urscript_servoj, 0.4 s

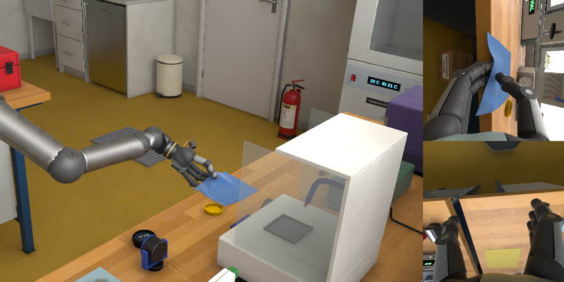R joints 128 21 -122 97 -69 32 72, 545 -126 136, 0 0 -100, 0 100 0, 126, tips 0 -75 145, 23 74 147, 0 74 147, -23 74 147. L joints 62 13 98 83 -1 -76 78, 526 786 12, 82 35 -45, 50 -8 86, 2, tips 0 13 145, 23 -7 147, 0 -7 147, -23 -27 146. Torso joints 639. Camera 1415 -359 802, -56 72 -41, 77 64 6
servoj([2.2292, 0.3740, -2.1308, 1.6991, -1.2056, 0.5628, 1.2577]) # right
rq_move(0) # right
set_thumb([0.000, -0.075, 0.145]) # right
set_index([0.023, 0.074, 0.147]) # right
set_middle([0.000, 0.074, 0.147]) # right
set_ring([-0.023, 0.074, 0.147]) # right
servoj([1.0877, 0.2337, 1.7084, 1.4500, -0.0148, -1.3245, 1.3613]) # left
rq_move(251) # left
set_thumb([0.000, 0.013, 0.145]) # left
set_index([0.023, -0.007, 0.147]) # left
set_middle([0.000, -0.007, 0.147]) # left
set_ring([-0.023, -0.027, 0.146]) # left
set_torso([0.639])

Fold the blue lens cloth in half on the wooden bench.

servoj([1.0234, 0.2125, 1.5843, 1.4716, 0.0582, -1.3106, 1.4055]) # left
rq_move(255) # left
set_thumb([0.000, 0.007, 0.145]) # left
set_index([0.023, 0.000, 0.147]) # left
set_middle([0.000, 0.000, 0.147]) # left
